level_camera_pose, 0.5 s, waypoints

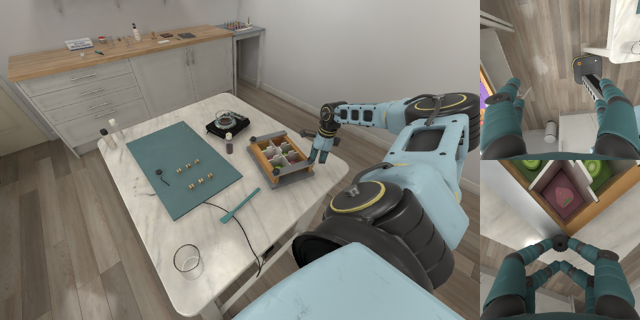R 312 560 551, 0 100 0, 34 0 94, 19, tips 18 -17 130, 19 18 131, -19 5 126, -19 -5 126. L -480 178 -109, 0 100 0, 85 0 53, 112, tips 19 66 131, 19 -66 131, -19 -66 131, -19 66 131. Base. Head -43 46. Camera 654, 0 71 70, 100 0 0
R578640388500600500534500594019t500500500i500500500m500500500r500500500 L380545223500600500585500553112t500500500i500500500m500500500r500500500 B500500500 E500500

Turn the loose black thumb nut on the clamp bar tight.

R575640385500600500598500518004t500519492i500471486m500484492r500516491
